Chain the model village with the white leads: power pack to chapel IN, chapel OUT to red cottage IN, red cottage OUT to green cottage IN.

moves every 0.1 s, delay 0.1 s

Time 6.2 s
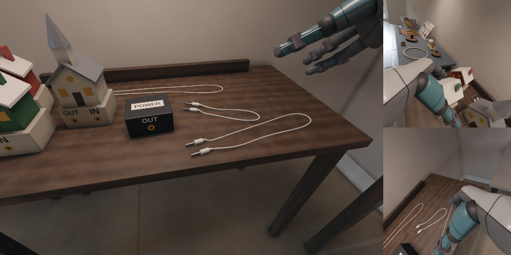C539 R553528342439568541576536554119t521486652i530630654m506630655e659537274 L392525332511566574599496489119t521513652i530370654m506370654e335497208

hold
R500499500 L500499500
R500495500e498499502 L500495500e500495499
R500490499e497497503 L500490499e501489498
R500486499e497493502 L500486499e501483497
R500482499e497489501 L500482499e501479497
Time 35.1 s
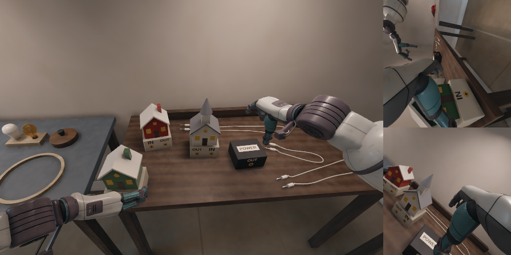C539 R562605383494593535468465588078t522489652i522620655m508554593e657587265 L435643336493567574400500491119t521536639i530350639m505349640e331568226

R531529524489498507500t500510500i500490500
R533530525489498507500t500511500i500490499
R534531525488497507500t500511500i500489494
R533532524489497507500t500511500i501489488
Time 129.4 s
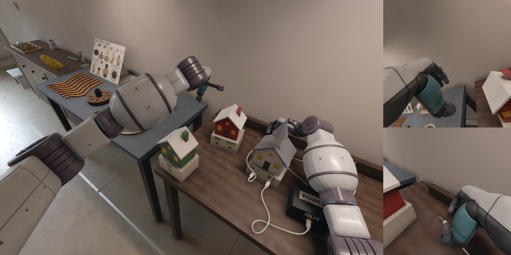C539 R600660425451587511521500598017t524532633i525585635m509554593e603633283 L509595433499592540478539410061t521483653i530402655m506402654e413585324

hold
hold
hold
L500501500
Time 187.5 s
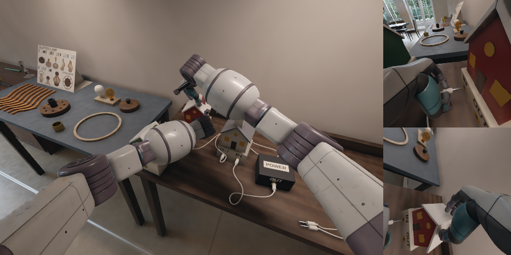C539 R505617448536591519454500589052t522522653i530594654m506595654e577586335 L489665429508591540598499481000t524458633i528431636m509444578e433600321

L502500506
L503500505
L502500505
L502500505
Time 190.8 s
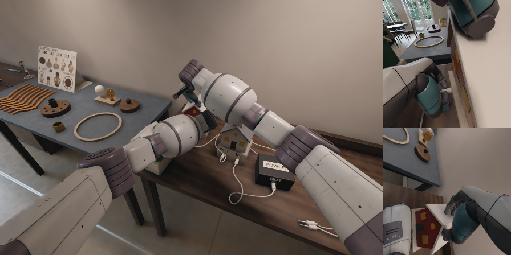C539 R504620449537591521453499588044t513526652i530586654m506594653e576588335 L492665441508591540598500480000t522456633i527430636m509444578e445596326

R507506503t508505501i500503501m500497501 Lt499500500i500501500
R507502503t508497501i500508501m500500501 L500502499t500501500i500499500
R506499503t507495501i500509501m500501501 L500502498t500501500
R505495503t506494500 Lt500501500i500499500
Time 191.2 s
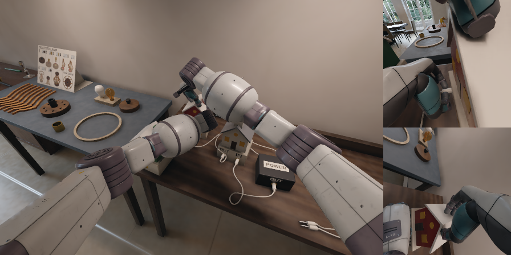C539 R505619448537591520453500588047t517525653i530590654m506595654e576587335 L492665439508591540598500480001t522458633i527429636m509444578e444596324

R504490502t505495501e502491502 L500502498t500501500
R503484501t502497500 L499500495t500505500i499496499m500500501
R502480500t499500500 L498498492t501509500i498490499m500501507e490498499
R502480500 L497495491t501509501i498487498m500502509
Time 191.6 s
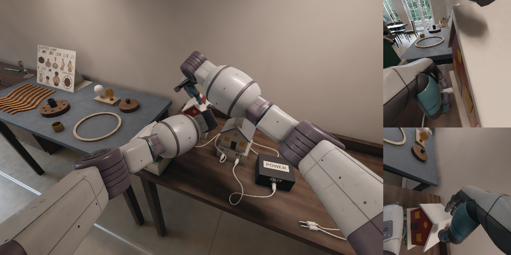C539 R506613448537591519454499589055t523520653i530595655m506595655e577584335 L491664438508591540598500480005t522460633i527426636m509444579e442597324

R503478501499500500500 L497491493t502505500i499492499m500501510
R503479502 L498487492t501500500i500498500m500500507
R503483501 L497485491t501499500i500502501m500500505
R502487500 L496484488m500500503
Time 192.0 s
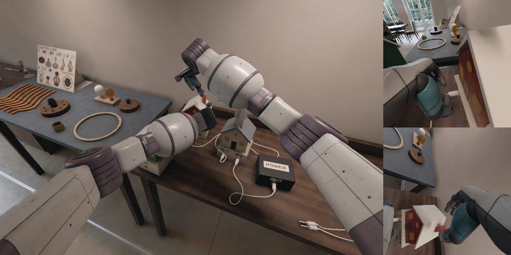C539 R507603449536591519454500589054t521520653i530595655m506595655e577580337 L490658435508591540598500480015t524466633i526416635m509446590e437595324

R501490500 L496482487m500500502
R500496500 L496482487e483495500
L497485489e486494500
L497492494
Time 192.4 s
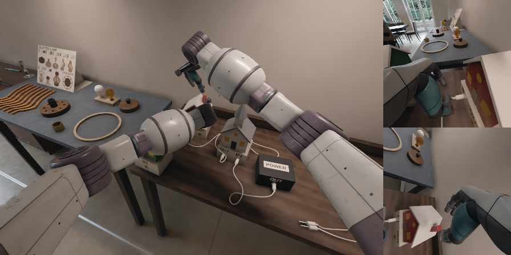C539 R508599449536591519454500589054t521520653i530595655m506595655e577577338 L489650429508591540598500480013t524466633i526418635m509446592e430594324

L500498498
hold
hold
hold
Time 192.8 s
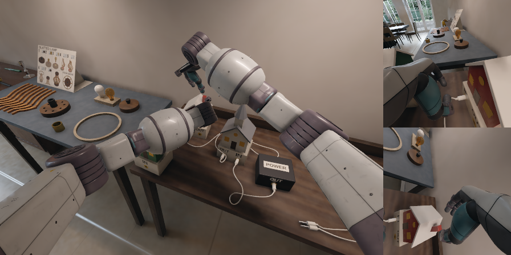C539 R508599449536591519454500589054t521520653i530595655m506595655e577577338 L488648428508591540598500480013t524466633i526418635m509446592e428593324

hold
R500503500 L499503499
hold
R500503500
hold
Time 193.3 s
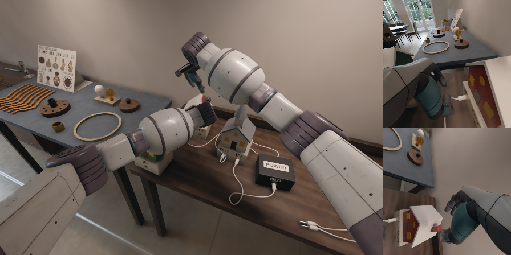C539 R508599449536591519454500589054t521520653i530595655m506595655e577577338 L488649428508591540598500480013t524466633i526418635m509446592e427593324

hold
hold
L500498500499505501500
L500493500498509503500
L499488500497512505500
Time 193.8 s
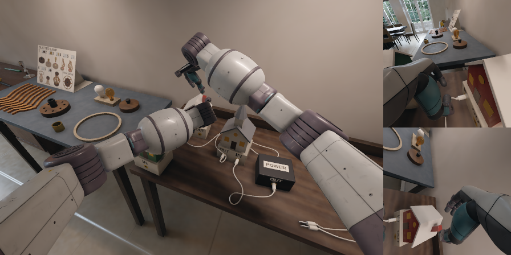C539 R508600449536591519454500589054t521520653i530595655m506595655e577578338 L488648428509592539597501475013t524466633i526418635m509446592e426593324

L501487500496515506500
L500487501496515506500
L500487501497514505500
L500489501497512504500e488487502
